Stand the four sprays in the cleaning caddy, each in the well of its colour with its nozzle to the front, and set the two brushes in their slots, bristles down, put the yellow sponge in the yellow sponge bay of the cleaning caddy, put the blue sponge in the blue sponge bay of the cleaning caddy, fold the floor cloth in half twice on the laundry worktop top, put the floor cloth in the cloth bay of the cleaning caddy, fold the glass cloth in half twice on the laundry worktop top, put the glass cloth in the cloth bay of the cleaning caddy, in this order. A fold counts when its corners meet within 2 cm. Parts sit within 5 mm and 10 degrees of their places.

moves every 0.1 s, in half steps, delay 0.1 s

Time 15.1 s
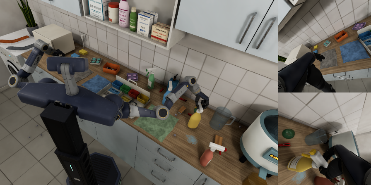C545 R626737453503591458600500508018t516530624i523563625m506563625r490542556l478542551e546717421 L355714540500600500473500404096t515512623i524395624m506394625r490460566l479462560e304713474

hold
hold
hold
hold
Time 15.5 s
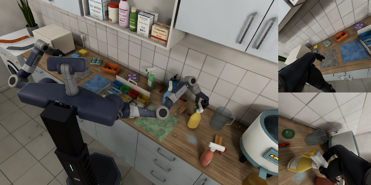C545 R626737453503591458600500508018t516530624i523563625m506563625r489543556l478542551e546717421 L355714540500600500473500404096t515512623i524395624m506394625r490460566l479462560e304713474

hold
R494494499
hold
R496494498
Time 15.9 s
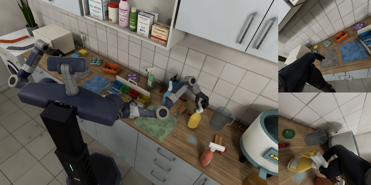C545 R626737453503591458600500508018t516530624i523563625m506563625r489543556l478542551e546717421 L355714540500600500473500404096t515512623i524395624m506394625r490460566l479462560e304713474

hold
R496492500500498500500
R485482503500492500500
R470472509500486500500
